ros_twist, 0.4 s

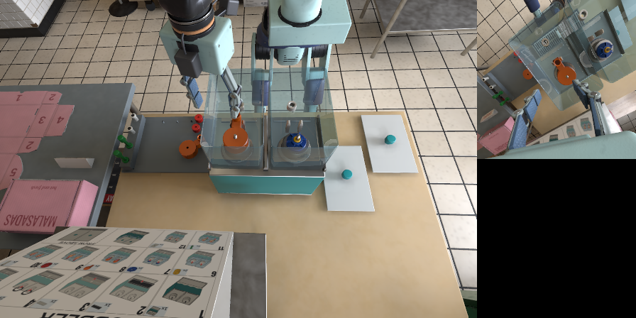R 515 -236 382, 1 1 -100, 33 94 1, 78. Base. Camera 827 -144 780, -41 -8 -91, -4 100 -7

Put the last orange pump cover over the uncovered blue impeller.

twist: {linear: {x: -0.082, y: -0.196, z: -0.005}, angular: {x: 0.00, y: -0.01, z: -0.43}}
gripper: {position: 0.078}
cmd_vel: {linear: {x: 0.000, y: 0.000}, angular: {z: 0.000}}
